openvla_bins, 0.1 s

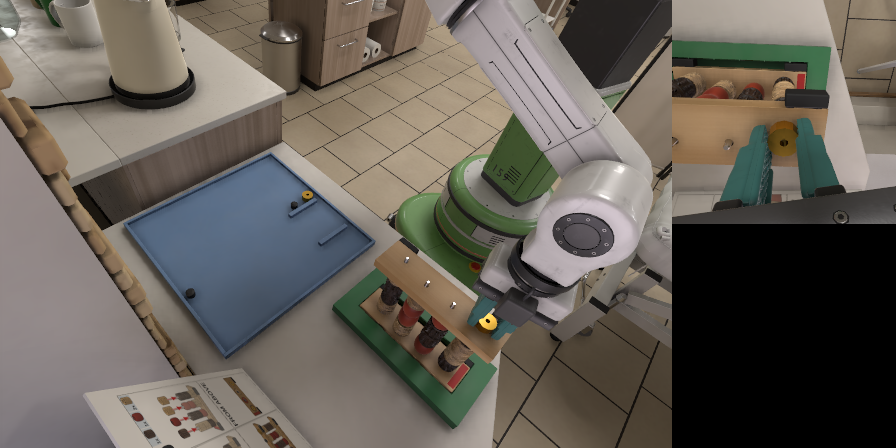R 209 133 509, -11 63 77, 84 47 -27, 24. Base. Camera 1366, 11 -63 -77

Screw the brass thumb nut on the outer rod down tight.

128 128 128 128 128 128 98 128 128 128
